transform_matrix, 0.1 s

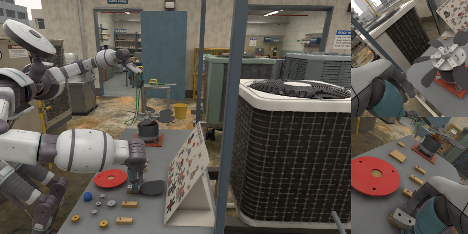R 680 -429 34, 0 -1 -100, 12 99 -1, 18, tips 22 39 153, 33 78 155, 9 78 154. L 637 413 330, 1 0 -100, -89 46 0, 27, tips 21 -35 153, 34 -81 155, 9 -82 155. Base. Camera 752 -1294 637, 10 94 -31, 99 -10 2
right matrix: -0.993 0.120 -0.003 0.680 0.120 0.993 -0.005 -0.429 0.002 -0.005 -1.000 0.034; gripper: 0.018; thumb: 0.022 0.039 0.153; index: 0.033 0.078 0.155; middle: 0.009 0.078 0.154
left matrix: -0.456 -0.890 0.006 0.637 -0.890 0.456 0.002 0.413 -0.005 -0.004 -1.000 0.330; gripper: 0.027; thumb: 0.021 -0.035 0.153; index: 0.034 -0.081 0.155; middle: 0.009 -0.082 0.155
base: 0.000 0.000 0.000

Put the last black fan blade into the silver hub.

right matrix: -0.993 0.120 -0.003 0.680 0.120 0.993 -0.005 -0.429 0.002 -0.005 -1.000 0.038; gripper: 0.003; thumb: 0.025 0.065 0.144; index: 0.031 0.064 0.150; middle: 0.008 0.066 0.149
left gripper: 0.026; thumb: 0.022 -0.035 0.153; index: 0.033 -0.081 0.155
